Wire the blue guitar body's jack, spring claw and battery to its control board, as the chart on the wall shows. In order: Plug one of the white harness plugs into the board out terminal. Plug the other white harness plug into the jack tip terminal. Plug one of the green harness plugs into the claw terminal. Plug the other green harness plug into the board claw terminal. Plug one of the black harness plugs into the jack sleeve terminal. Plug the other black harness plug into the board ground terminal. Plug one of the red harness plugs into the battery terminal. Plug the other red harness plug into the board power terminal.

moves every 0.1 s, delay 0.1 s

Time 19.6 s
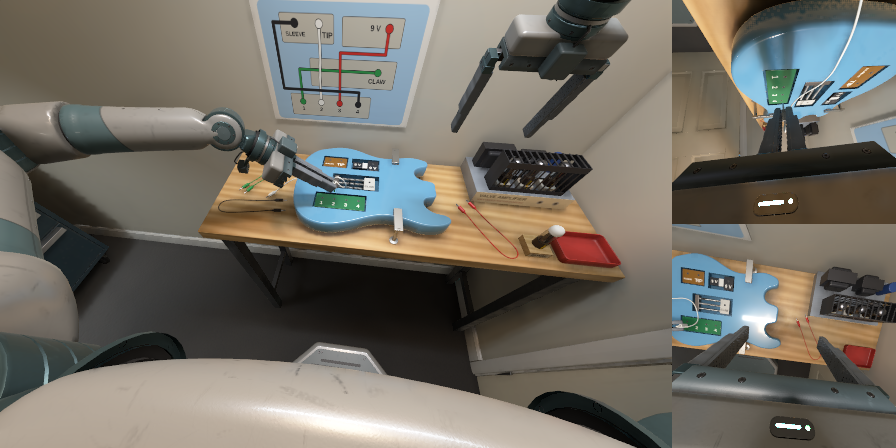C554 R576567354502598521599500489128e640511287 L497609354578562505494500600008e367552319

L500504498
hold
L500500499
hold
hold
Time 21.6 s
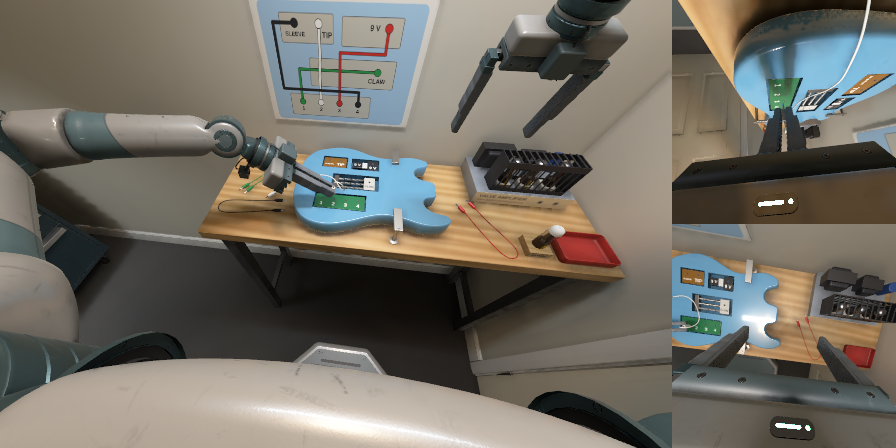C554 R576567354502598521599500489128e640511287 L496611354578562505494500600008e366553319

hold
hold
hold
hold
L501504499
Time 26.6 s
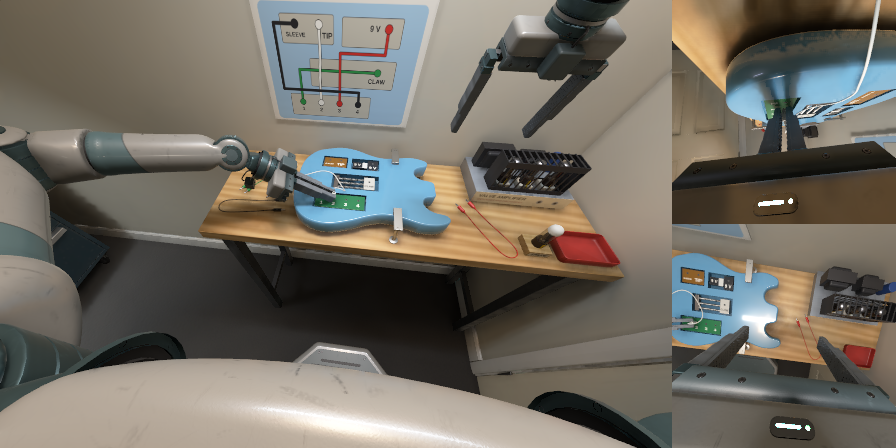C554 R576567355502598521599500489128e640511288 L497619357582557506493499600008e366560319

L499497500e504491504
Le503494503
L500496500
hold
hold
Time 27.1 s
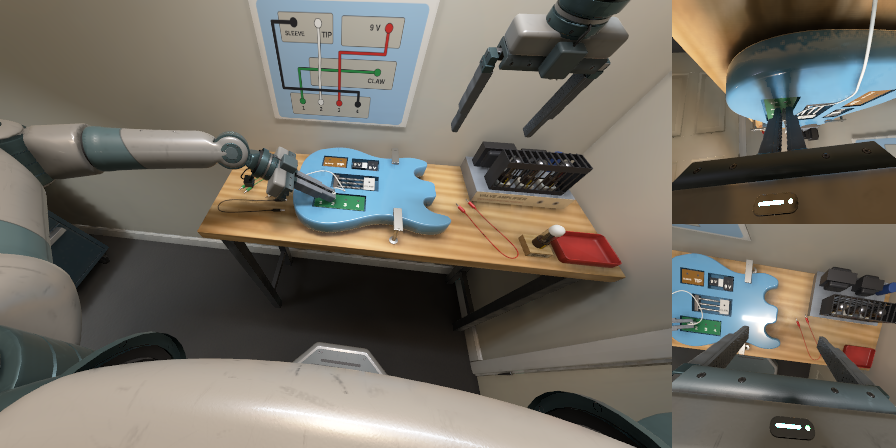C554 R576567354502598521599500489128e640510287 L497619356580560505494500600008e367558319

hold
L500496500500500499510
L499496500500500499509
L499497499
hold
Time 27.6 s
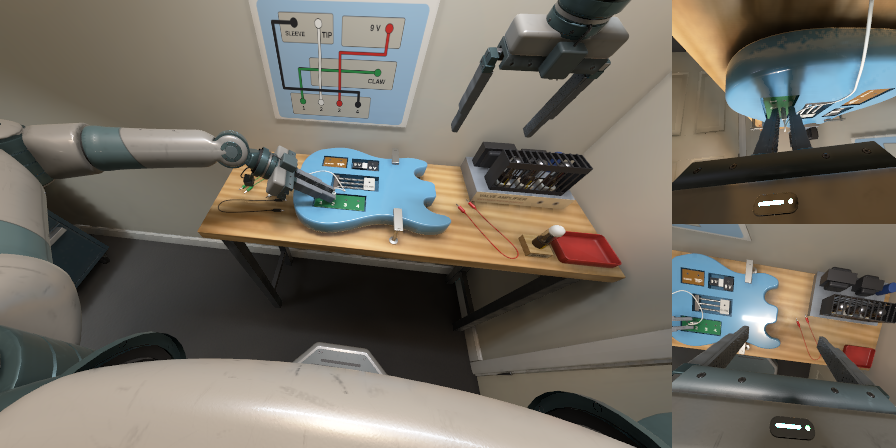C554 R576567354502598521599500489128e640510287 L496618356580559505494500600017e367558319

L501498499
L501496499501500500500
L501495499501500500483
hold
L501496499
hold
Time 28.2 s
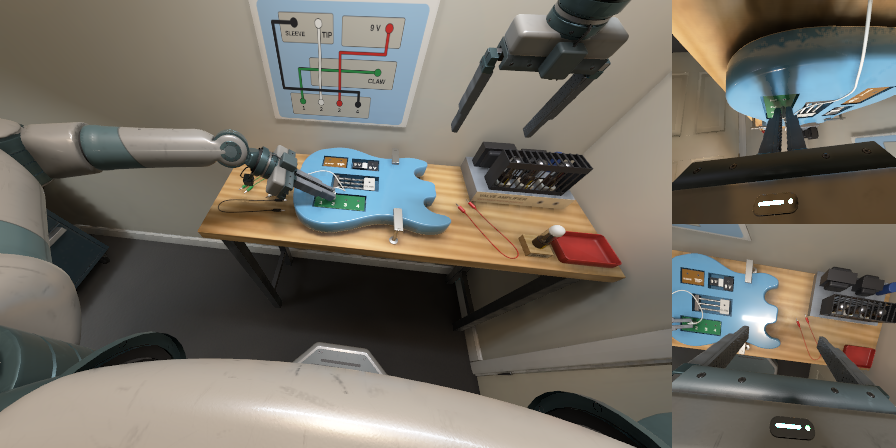C554 R576567354502598521599500489128e640510287 L497617356580560505494499600009e367558319

hold
hold
hold
hold
L501501499
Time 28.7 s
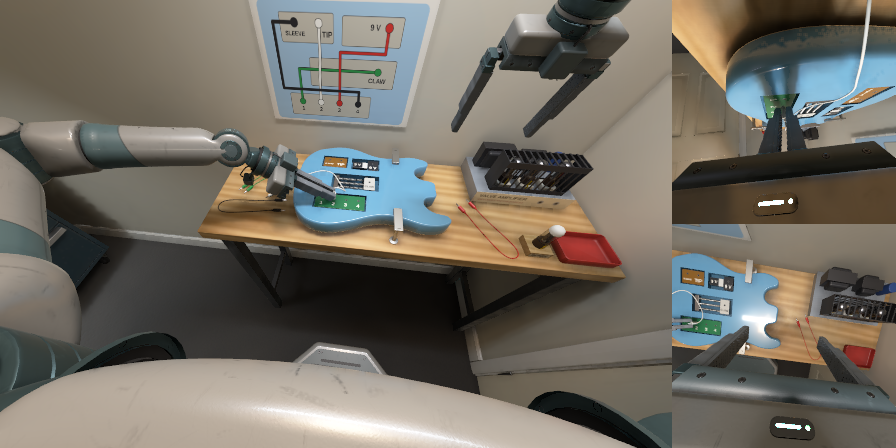C554 R576567354502598521599500489128e640510287 L497617356580560505494500600009e367557319

L501505499
L500510499
L500514499
hold
L500513499
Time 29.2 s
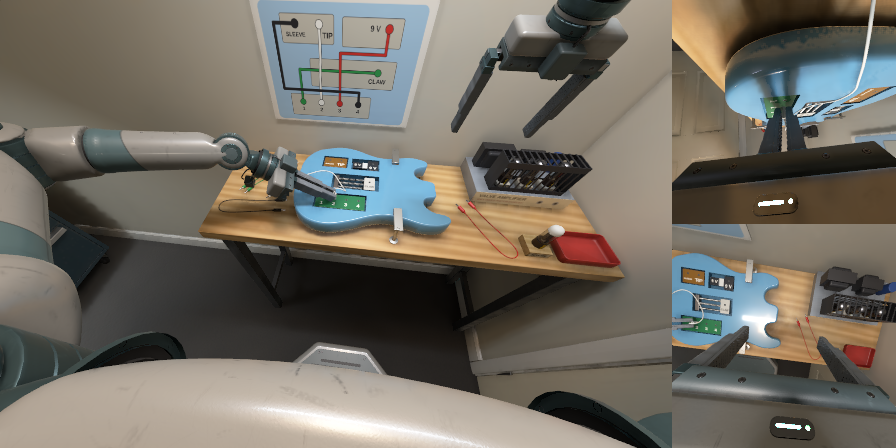C554 R576567354502598521599500489128e640511287 L497618357582557506494499600008e367560319

hold
hold
L500504499
L500498499
L500497499
L500496499
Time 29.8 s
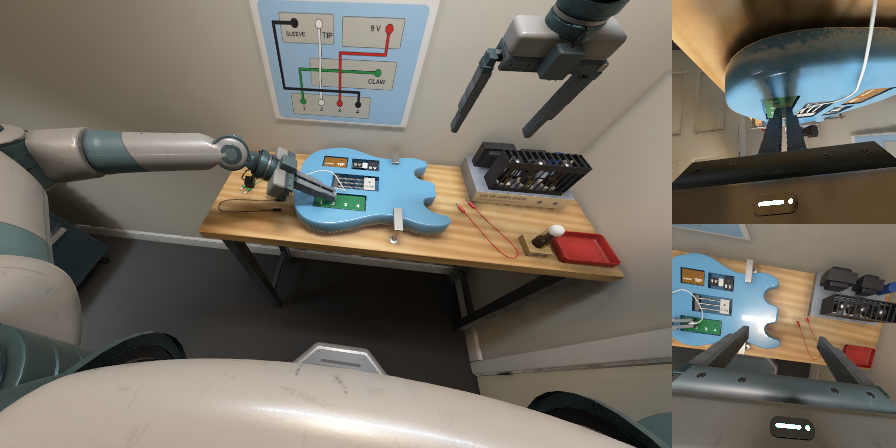C554 R576567354502598521599500489128e640511287 L497618356581558506494499600008e367559319

hold
hold
hold
hold
L500497499500499499510
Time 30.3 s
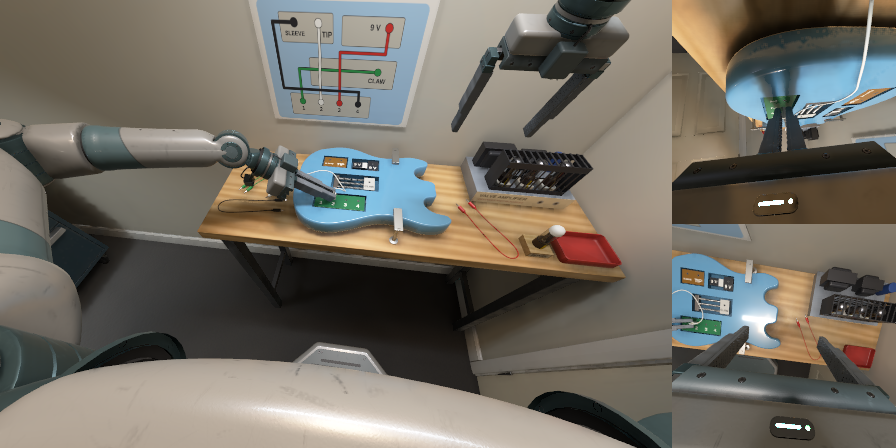C554 R576567354502598521599500489128e640510286 L497618356580560505494500600008e367558319

L499497499500499499509
L490493499e492497493
L480490497500500500500
L471479497
L468471496501501501509
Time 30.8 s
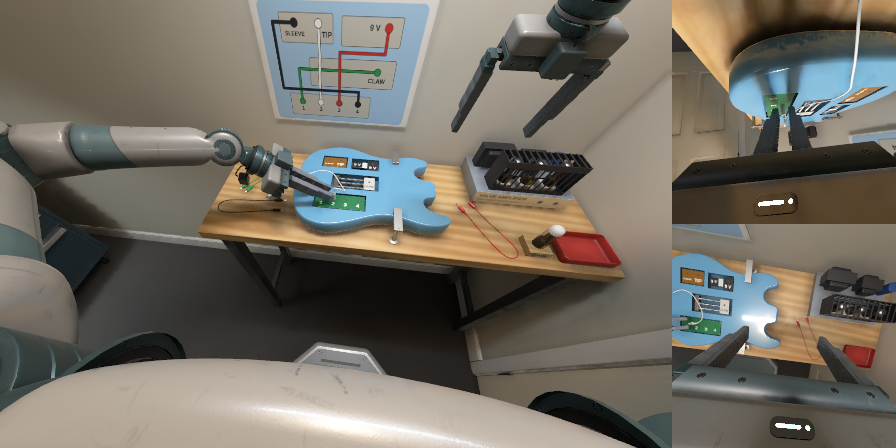C554 R576567354502598521599500489128e640510287 L492614356580559506493499600017e363556315

L471466498502501506500
L477466499504501512500
L479472504507503521500
L476480509510504529500
L469487515511505534500e522452518
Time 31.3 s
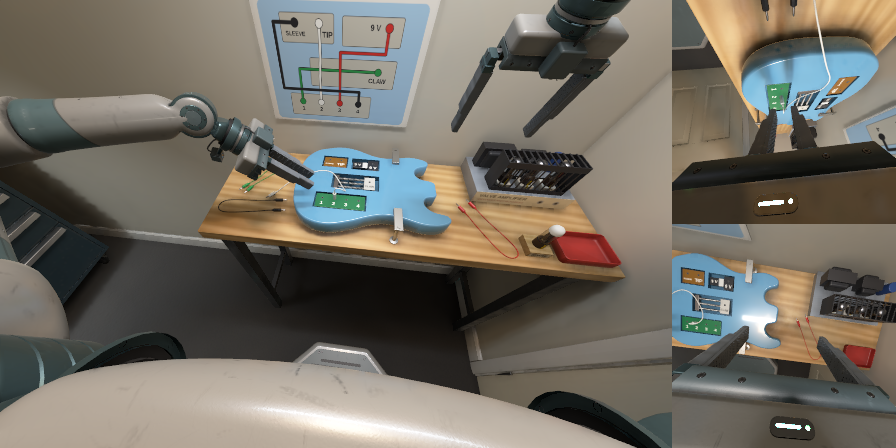C554 R576567354502598521599500489128e640510287 L481602357567573508497491600026e360545312

L462490520511505537500
L455494524510506538500
L451496526509507538500
L449500526507508538500
L448503526505508539500e537470522
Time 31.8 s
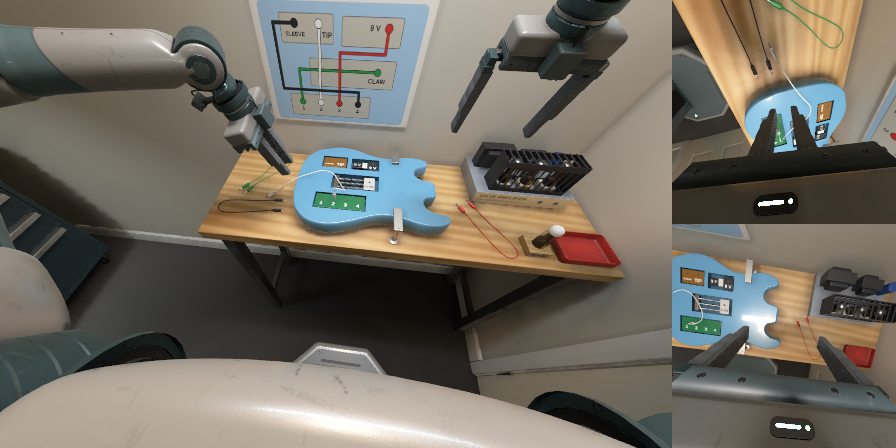C554 R576567354502598521599500489128e640511287 L463600366523596516514481597026e371528319

L449506525504508539500e541472523
L452508523502508539500
L457512520501508539500
L463514516499508538500
L473517511499506531500
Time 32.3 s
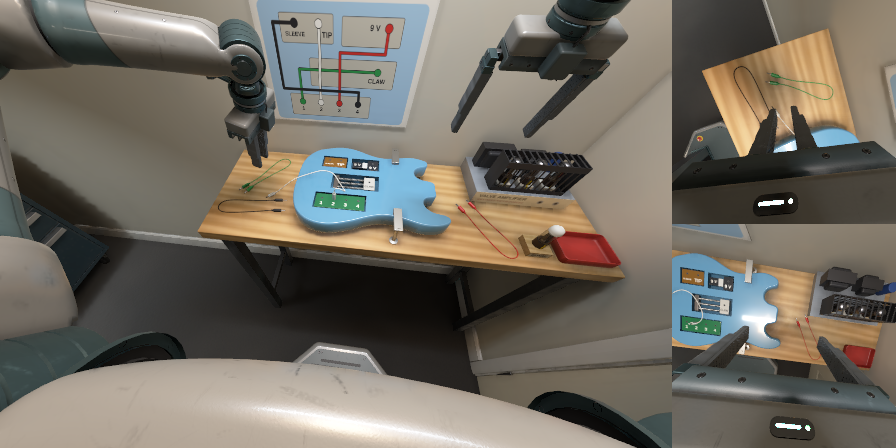C554 R576567354502598521599500489128e640510287 L444604375472594518533492594026e387519329

L483517506499504521500
L491513502499502512500
L495507500
hold
hold
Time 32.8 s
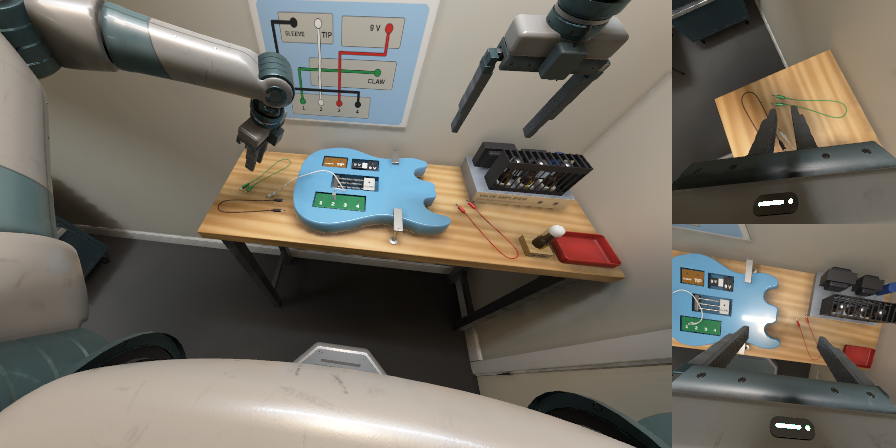C554 R576567354502598521599500489128e640510287 L439609377455588518537500593026e396520334

hold
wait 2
L504495495493493495500
L508492491485485490500
L513496487479479486500e504509505
L516504485477477486500
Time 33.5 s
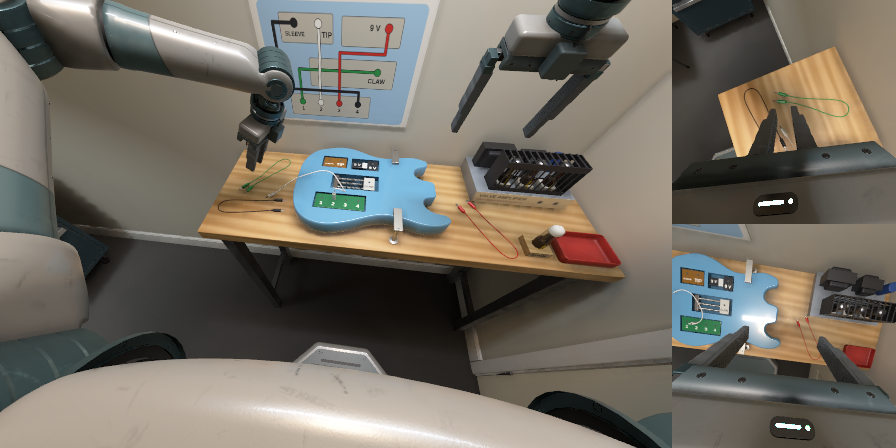C554 R576567354502598521599500489128e640510287 L441608376460591505528507596026e396522335

L518515484476477486500
L518524485476478488500
L513527488481483491500
L508526492488489495500
L503520496495494497500
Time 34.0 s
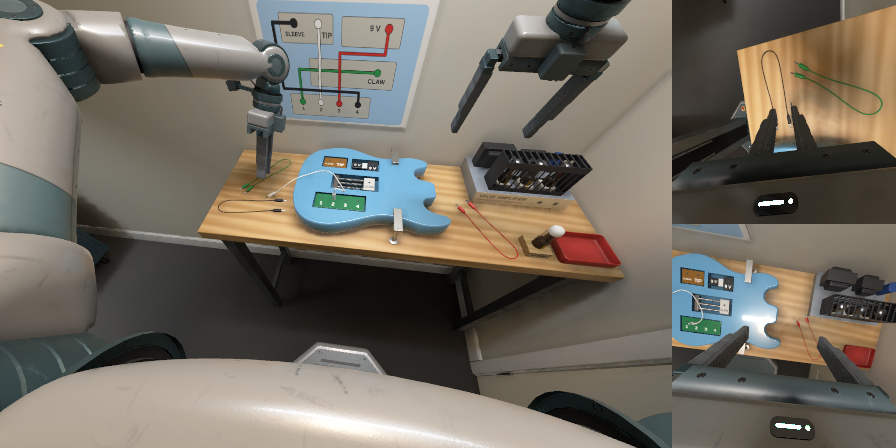C554 R576567354502598521599500489128e640511286 L447616370480592466503535593026e399533338

L501514498
L500508498
hold
L500501499500500500500
hold
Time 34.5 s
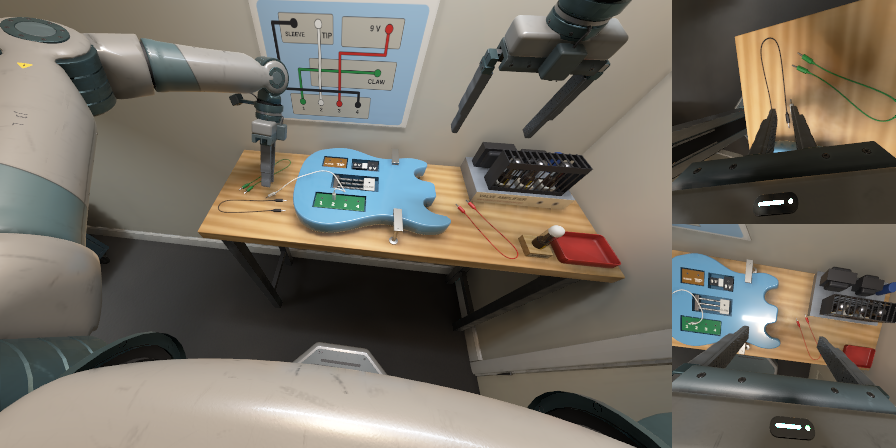C554 R576567354502598521599500489128e640511287 L448621370483591463500538593026e399536339

hold
hold
L500509498
L501519498
L502526498501500499500
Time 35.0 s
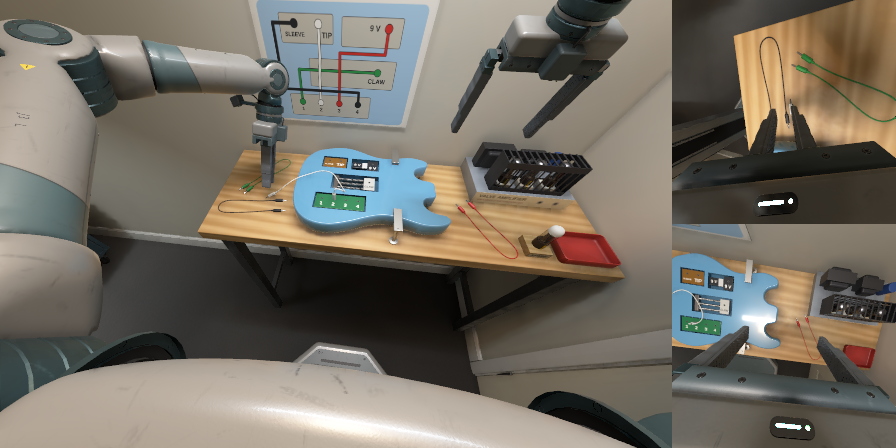C554 R576567354502598521599500489128e640511287 L448623370483591462500538592026e399537340

L502527499e505515504
L501522499e506511504
L500516499
L500509499
hold
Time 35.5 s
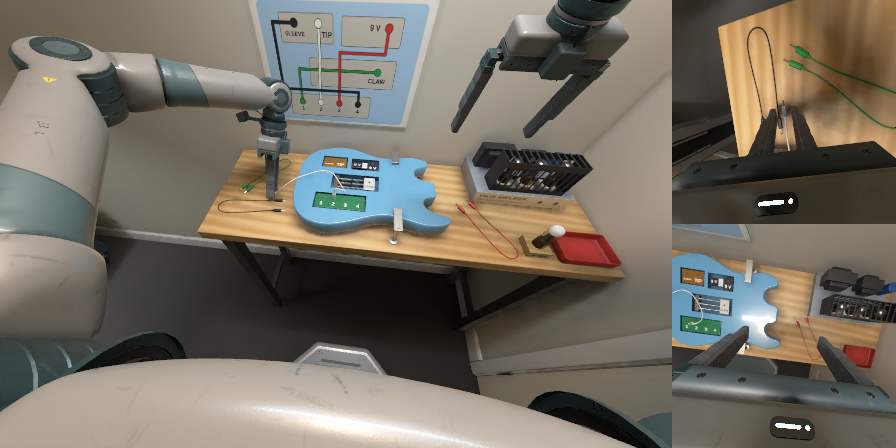C554 R576567354502598521599500489128e640510286 L449632369484591463501538593026e400541340

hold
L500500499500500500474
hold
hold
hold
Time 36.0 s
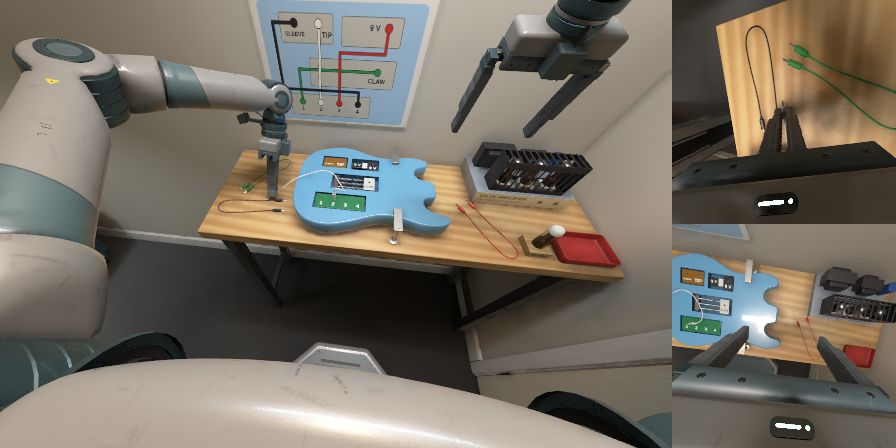C554 R576567354502598521599500489128e640511287 L449632370483591463500538593008e400541340

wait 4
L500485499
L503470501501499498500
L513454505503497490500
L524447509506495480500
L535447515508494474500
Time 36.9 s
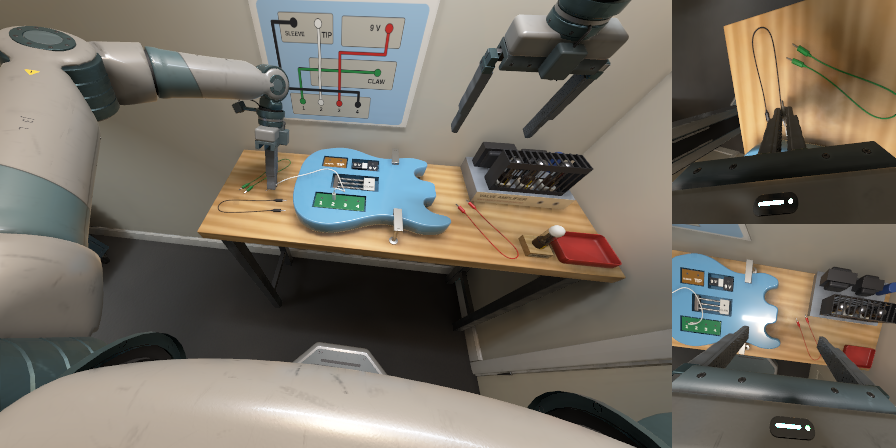C554 R576567354502598521599500489128e640510286 L453620371493594466501534594009e396536338

L544450520508493472500e483490490
L552455524508493472500
L557460527509493472500
L561467529509493471500
L563473530510492471500
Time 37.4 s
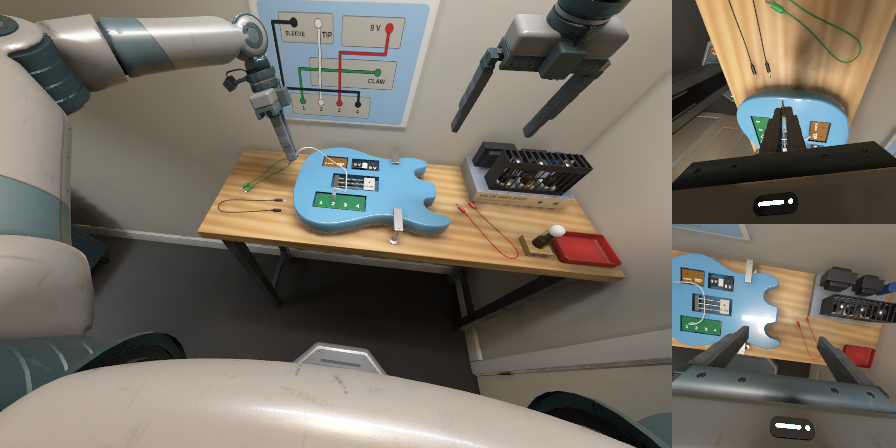C554 R576567354502598521599500489128e640510287 L474603381533592479504521598008e391535335

L564481532511492469500
L564491531512491468500e498535503
L557506528512491466500e491548499
L547518523512491467500
L529526516509493475500
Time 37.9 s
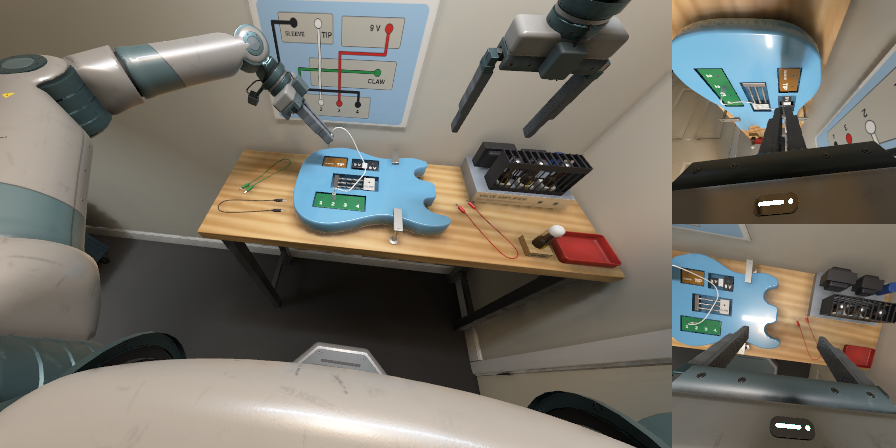C554 R576568354502598521599500489128e640511287 L498601394571570498498505600008e389550336

L515529508506495486500
L506524503
L502517500501499498500
L501509499
hold
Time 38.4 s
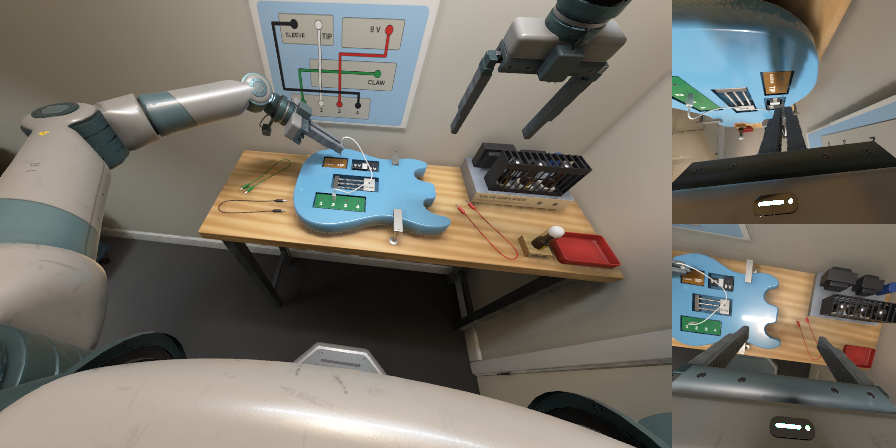C554 R576568354502598521599500489128e640511287 L502610397579561505494500600008e388561334

hold
hold
L499500498
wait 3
L500505499500500499500
L501510499501500498500
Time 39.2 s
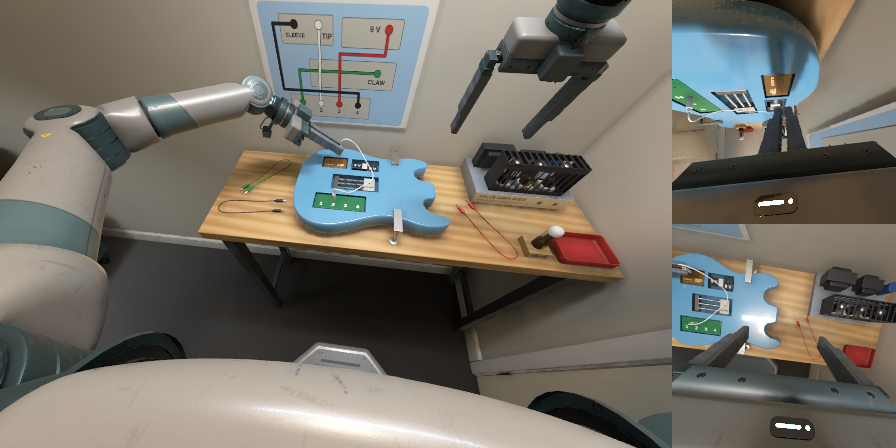C554 R576568354502598521599500489128e640511287 L502611397579561505494500600008e388562334

L501513499
L500512499501499498500
L500510499
L500509499
L500505499
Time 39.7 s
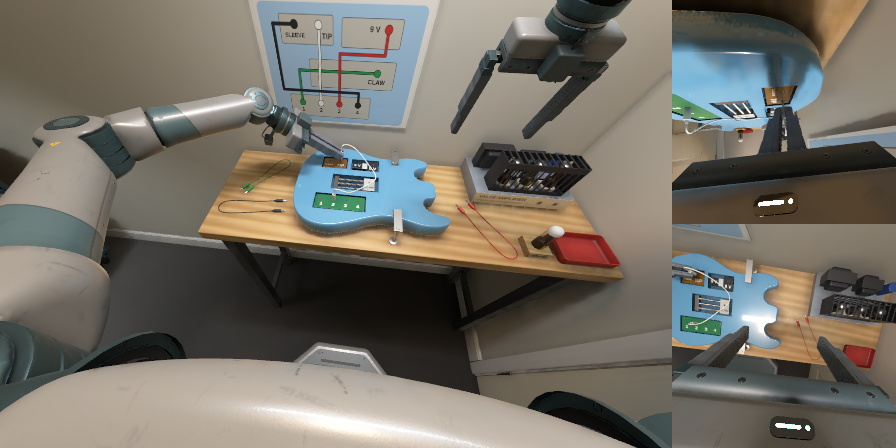C554 R576568354502598521599500489128e640511287 L503616397581558506493499600008e387566333

hold
hold
hold
L499506498
L499511498
L499515498
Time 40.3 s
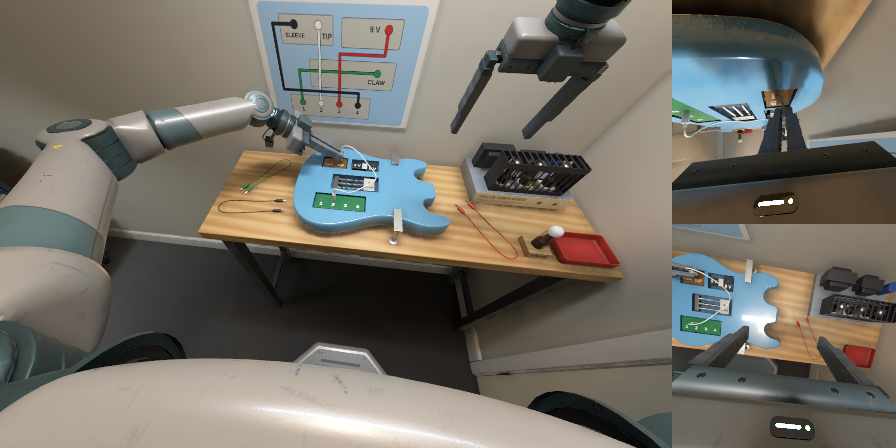C554 R576568354502598521599500489128e640511287 L503618397581558506493499600008e387567333

L500516498
L500515498
hold
L499511498
hold
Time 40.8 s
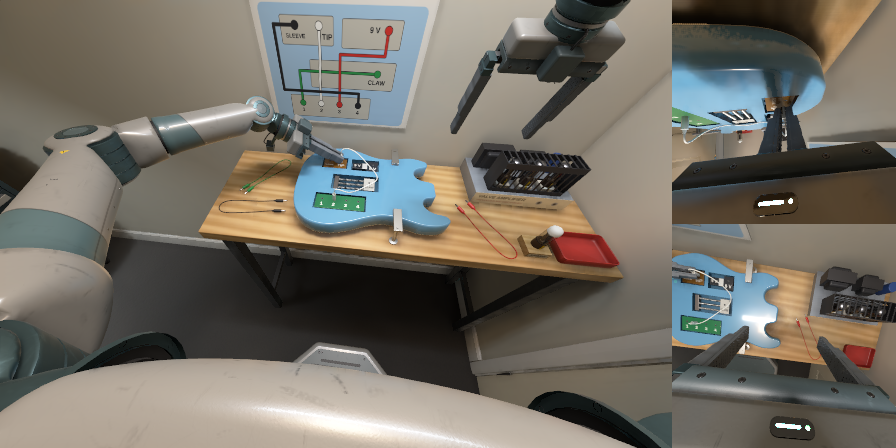C554 R576568354502598521599500489128e640511287 L503619397582557506493499600008e388570334

hold
L499504498
L499498498e503491504
L499497498
hold
hold
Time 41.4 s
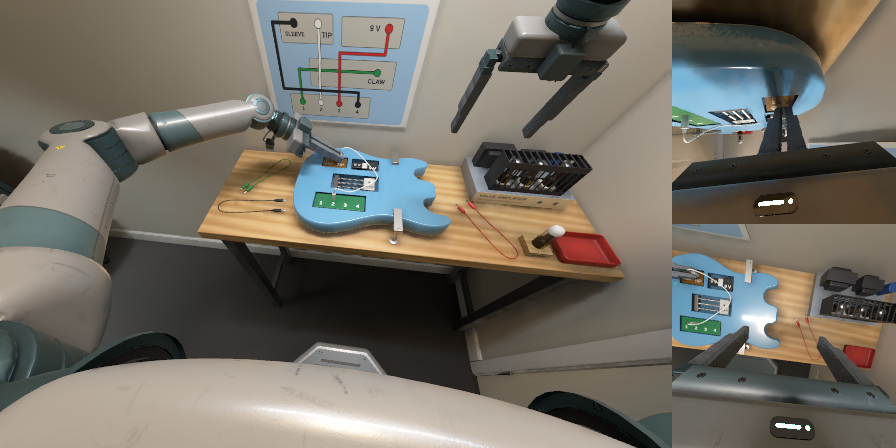C554 R576567354502598521599500489128e640511286 L503618397581559506493500600008e388567333

hold
hold
hold
L499497498500501500510
L498497498500501500509
L489493498
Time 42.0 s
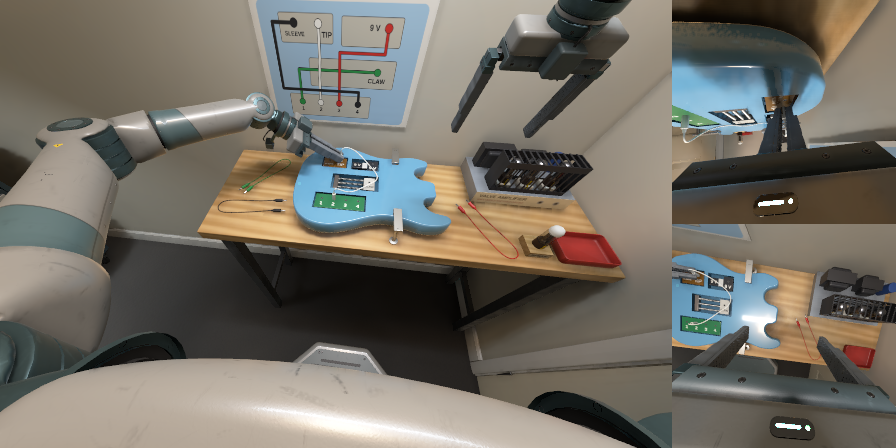C554 R576567354502598521599500489128e640510286 L503618396581559506493499600018e387566333

L480488498
L471477498
L468468497500499500509
L468458497499497502500
L468455495498494505500
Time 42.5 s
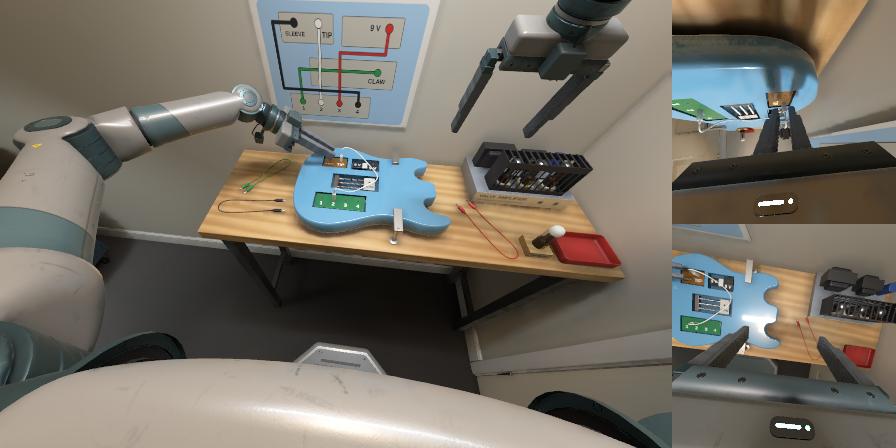C554 R576567354502598521599500489128e640511286 L493611396581559506493499600026e380562329

L459460491497491508500e473461483
L448470487496489510500e467464475
L438481483496489509500e462472468
L433490482497489509500e461480463
L431498482498490508500e461488460
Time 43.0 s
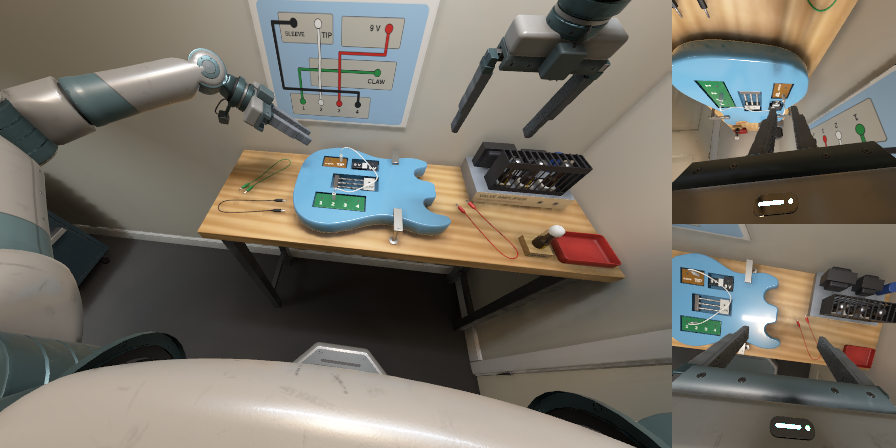C554 R576568354502598521599500489128e640511287 L473598392572568514479502598026e365548318

L431504481498491507500e464494460
L432508482498491507500
L432514481497491507500
L434520481497490507500
L436525483498489508500
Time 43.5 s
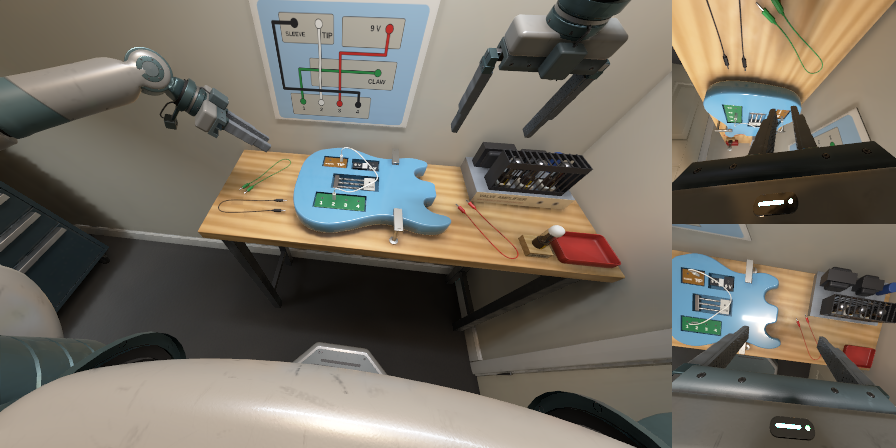C554 R576567354502598521599500489128e640511287 L445600384563575521466502594026e351547300

L441535484498489508500
L448542486499488508500
L464543490499491506500
L479538494499494504500
L492528497
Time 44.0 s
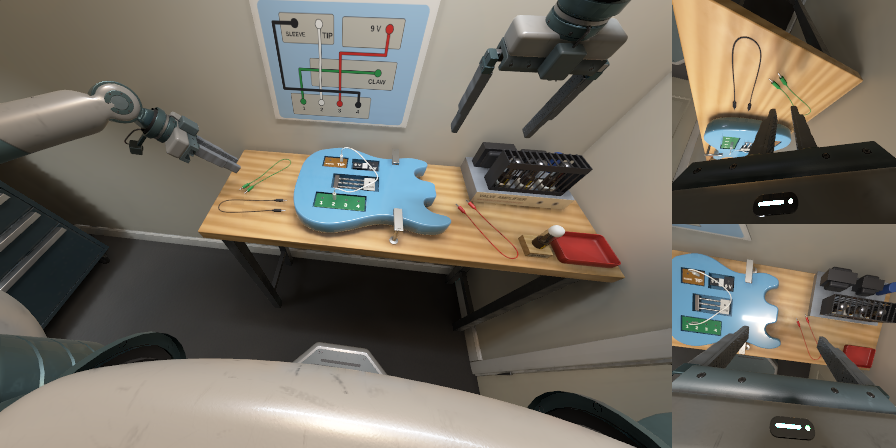C554 R576567354502598521599500489128e640511287 L424616379551581528452500587026e344551288

L498518498
L500509499
hold
hold
L501500499
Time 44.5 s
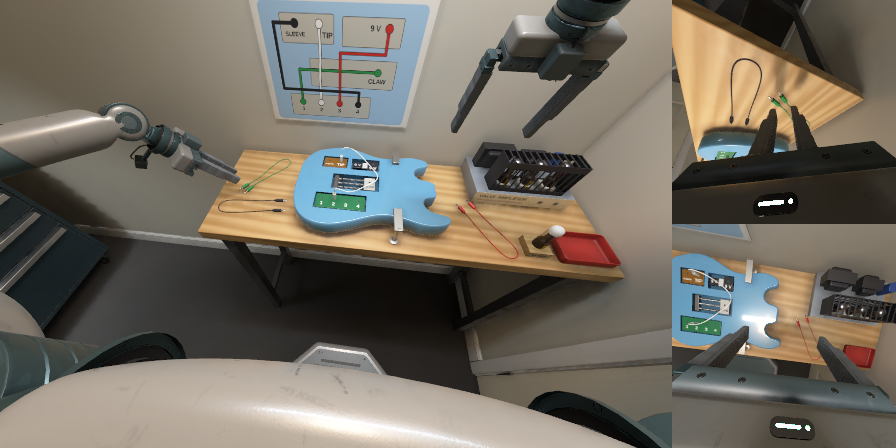C554 R576567354502598521599500489128e640511287 L422622379550582528450500587026e344552288

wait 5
L501498499
hold
L502498499
hold
hold
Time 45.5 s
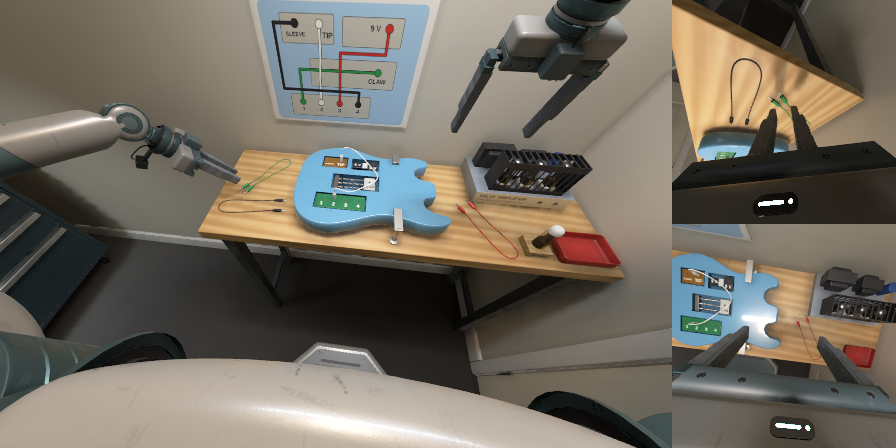C554 R576567354502598521599500489128e640511287 L423622379550582528450500587026e345552288

hold
L501509499e501499504
L501518499501501500500
L501524499
L500524499
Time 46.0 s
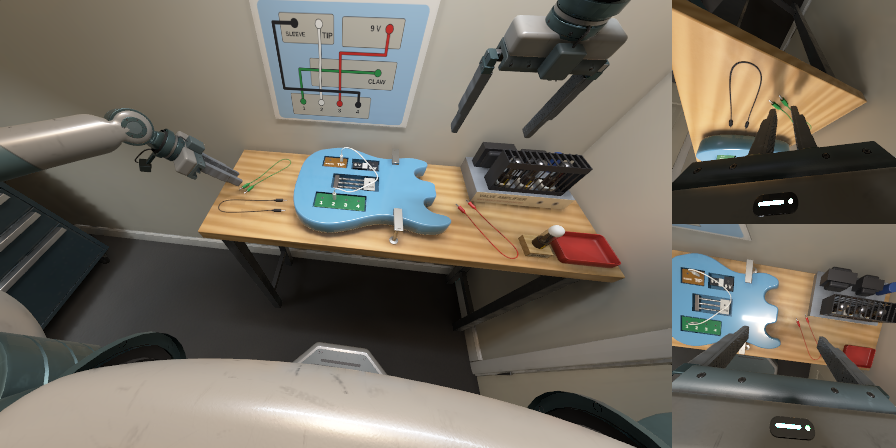C554 R576567354502598521599500489128e640511287 L423627379550582528451500587026e345553289

L500520499
L500515499
L501509499
L501504499
hold
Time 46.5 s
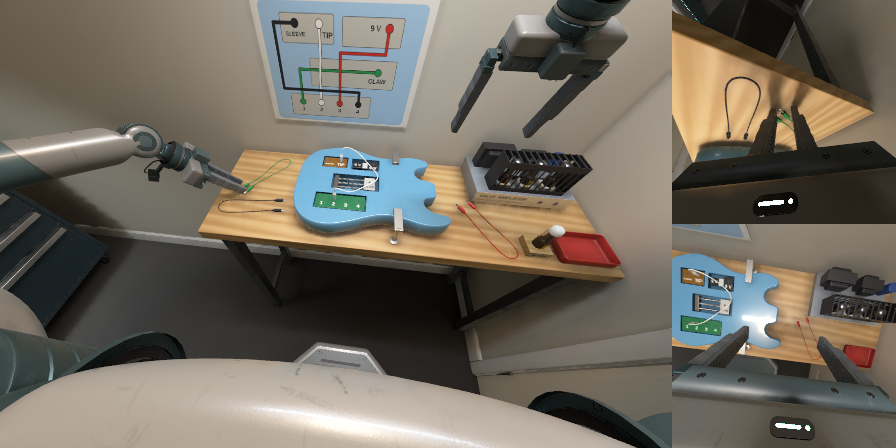C554 R576567354502598521599500489128e640511287 L423633379550582528451500587026e345555290

L501500499500500501474
hold
hold
hold
hold
